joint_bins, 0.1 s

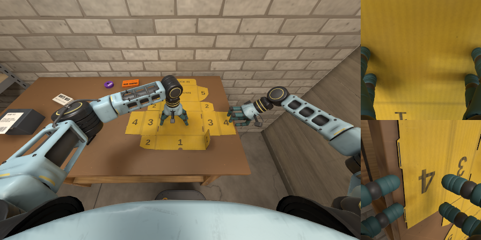R joints 49 64 -61 87 112 -71 -81, 475 -262 885, -1 62 -79, -1 79 62, 40, tips 19 -28 112, 19 28 112, -19 28 112, -19 -28 112. L joints 69 18 -80 85 70 -91 -25, 479 31 885, 1 0 -100, 0 100 0, 112, tips 19 66 131, 19 -66 131, -19 -66 131, -19 66 132. Torso joints 714. Base. Head 0 55. Camera 123 -1 1403, 57 0 -82, 0 -100 0

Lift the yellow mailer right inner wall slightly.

128 128 128 128 128 128 128 92 128 128 128 128 128 128 128 128 128 128 128 128 128 128 128 128 128 128 128 255 128 128 128 128 128 128 128 128 128 128 128 128 128 128 128 128 128 128
